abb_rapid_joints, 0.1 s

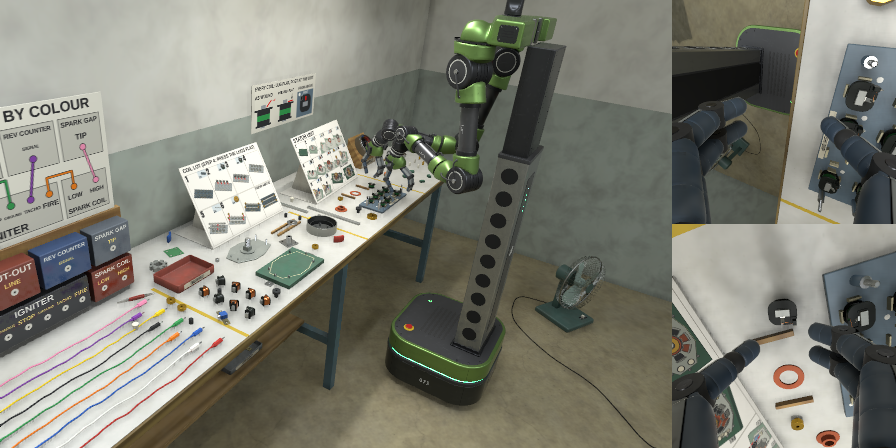R joints -28 6 95 -25 -70 -140, 523 -37 82, 0 0 -100, -98 18 0, 43, tips 0 -31 145, 12 30 146, -12 30 147. L joints -24 -17 125 -9 -90 -156, 310 113 111, -34 -1 -94, 94 2 -34, 66, tips 0 42 146, 12 -41 147, -12 -41 147. Torso joints 704. Base. Camera -439 2006 914, 43 -78 -45, -85 -52 9
T_ROB_R: MoveAbsJ [-27.8,6.3,94.9,-25.0,-69.7,-139.8], vmax, fine, tool0;
T_ROB_R: g_MoveTo 43.2;
T_ROB_R: Set_thumb [0.0,-30.5,145.3];
T_ROB_R: Set_index [11.5,29.6,146.3];
T_ROB_R: Set_middle [-11.5,29.8,146.5];
T_ROB_L: MoveAbsJ [-24.4,-17.4,125.2,-8.5,-89.6,-155.5], vmax, fine, tool0;
T_ROB_L: g_MoveTo 66.0;
T_ROB_L: Set_thumb [0.0,42.3,145.8];
T_ROB_L: Set_index [11.5,-40.7,146.5];
T_ROB_L: Set_middle [-11.5,-40.8,146.7];
Set_torso [703.7];
Set_base [0.0,0.0,0.0];

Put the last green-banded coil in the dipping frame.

T_ROB_R: MoveAbsJ [-26.8,5.3,92.4,-25.3,-66.4,-138.7], vmax, fine, tool0;
T_ROB_R: g_MoveTo 43.3;
T_ROB_R: Set_thumb [0.0,-30.6,145.2];
T_ROB_R: Set_index [11.5,29.7,146.2];
T_ROB_R: Set_middle [-11.5,30.0,146.5];
T_ROB_L: Set_thumb [0.0,42.1,145.7];
T_ROB_L: Set_index [11.5,-40.6,146.5];
T_ROB_L: Set_middle [-11.5,-41.4,146.7];
Set_base [-0.1,-0.1,0.0];
